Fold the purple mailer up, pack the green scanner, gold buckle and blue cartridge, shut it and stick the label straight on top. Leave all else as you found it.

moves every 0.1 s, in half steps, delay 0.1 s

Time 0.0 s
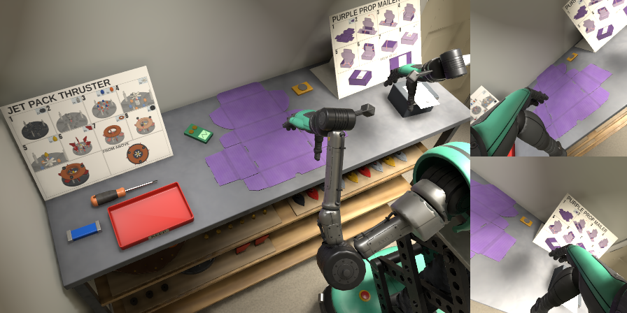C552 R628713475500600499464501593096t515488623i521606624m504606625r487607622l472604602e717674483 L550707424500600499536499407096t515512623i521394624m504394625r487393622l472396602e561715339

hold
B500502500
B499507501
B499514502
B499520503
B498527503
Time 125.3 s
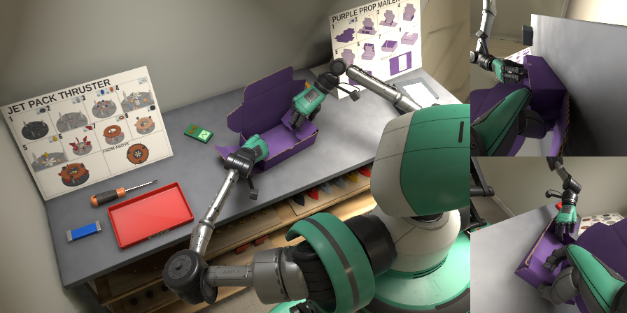C552 R558744472494600505419498442031t516522624i523569625m506568624r490541564l479540558e646708441 L512754449469573561412503452000t514459624i523447624m507448625r490457556l478458551e476716332

Rt500508499
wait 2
R504512504m500499501 L500502502
R504506506t500505499i500500501m500501501r500500502l500499501
R504502504t499501500i500502501m500503502l500500502 L500500500
R502498504t499500500i500502500m500503501r500499503l500500502
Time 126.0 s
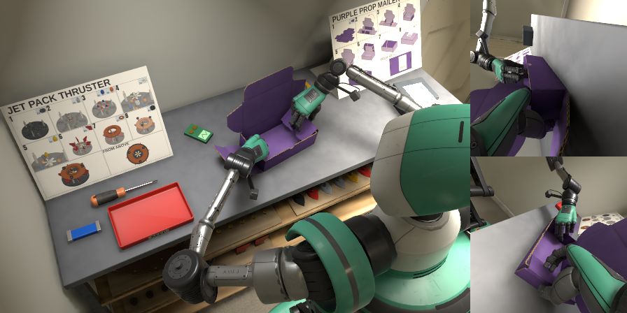C552 R558744472495600505418498442032t516522624i524570626m506569624r490541563l478539557e646708441 L513754449469573561412503452000t514459624i523447624m507448625r490457556l478458551e476716332

R502498502t499499500i500502500m500503501r500500502
hold
Ri500501500m500502501r500500501l501499501
R500500502500502500500
hold
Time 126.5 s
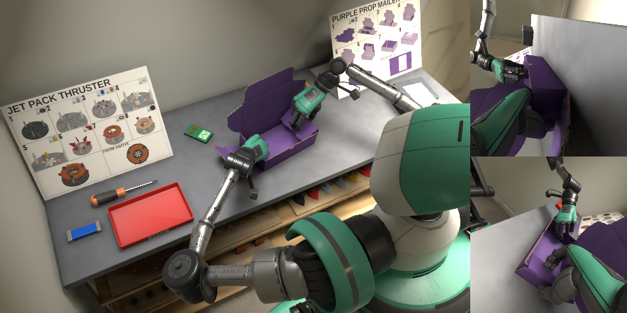C552 R558743473496600505418499442036t515522624i524572626m506573626r490540566l479539559e646708441 L512754449469573561412503452000t514459624i523447624m507448625r490457556l478458551e476716332

hold
Ri500500499m500499499
hold
R502502498
Rt500501500i500501501 L500502500
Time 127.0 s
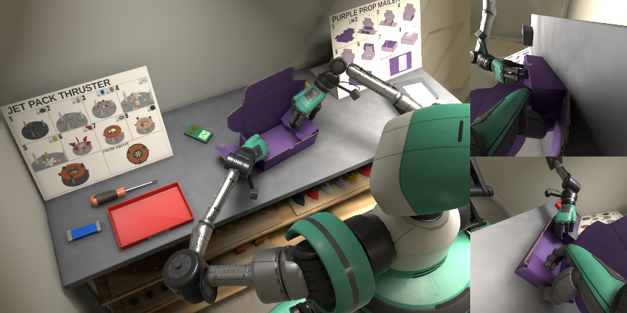C552 R558743473495600505418499443037t515521624i524573625m506573625r490540566l479539560e646708441 L512754449469573561412503452000t514459624i523447624m507448625r490457556l478458551e476716332

Rt501506499i500499500m500497499r500500499l500500499
R502500500t501508499i500497500m500496499r500500497l500500498
Rl500500497
Rm500496500r500500497
Rt500506499i500497500r500500497l501500497
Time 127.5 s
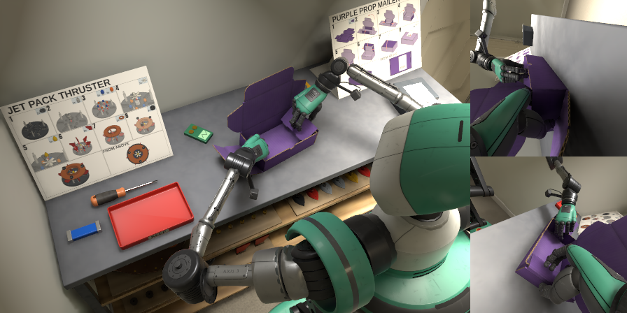C552 R558743473495600505418499443031t515525624i524571625m506571625r490540563l479539557e647708441 L513754449469573561412503452000t514459624i523447624m507448625r490457556l478458551e476716332

Rt500504499r500500497
Rr500501498l500501498
Rt500502500i499500500 Lt507463478m498519488
Rt500501500i500501500m500499500r499501500l500501501
Rr499500502 L498498502
Rt500501500l500500502 L498496502
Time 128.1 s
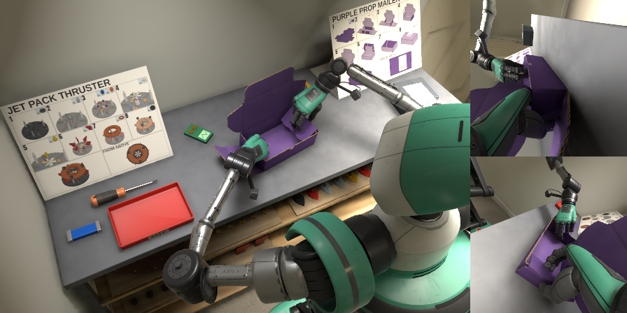C552 R558743472495600505418499443030t515525624i524571625m506570625r490541561l479540555e647708441 L512754449469573561412503452000t514459623i523447624m506448625r490457556l478458551e476716332

Rr500500502
Rt500501500m499500500l500499502
Rr500500502
Rt500501500
hold
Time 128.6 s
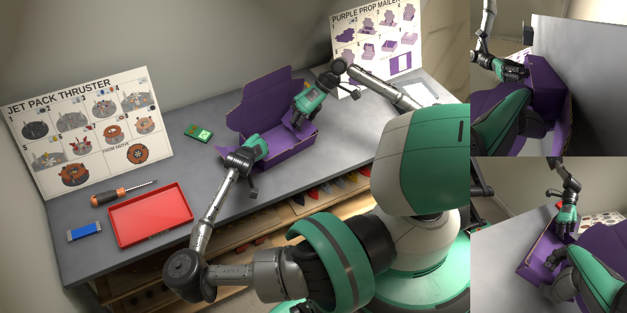C552 R558743472495600505418499443031t515525624i524571625m506570625r490541564l478539558e647708441 L512753449469573561412503452000t514459623i523447624m506448625r490457556l478458551e475716332

R498504500t501504499i500499499m501498499 L500502500
R498508498t501505499i500498500r500500498l501501498 L500504500
R498514498t501507499i500498500m500497500 L500506500
R498516498t500507499i499497500m500497500r500501498
R500512500t500508498i499496499m500496499r500501498l500500499
R500506500t500509498i500495499m500495499l500500499
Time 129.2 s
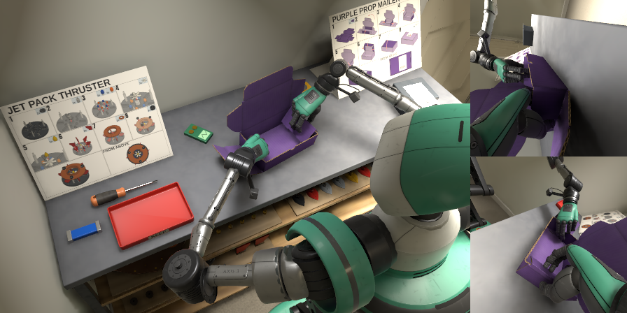C552 R558746472495600505418499443025t515528624i523568625m506568625r490541562l479540556e646709441 L512754449469573561412503452000t514459623i523447624m506448625r490457556l478458551e476716332

Rt501510498r500500498l500500498
Rt501510498m500496499r500500497l500501498
Rt501508498m500497499l500501498
Rt500504499i500499500m500499500r500501498l500501498
R498504500t500502500l500500499
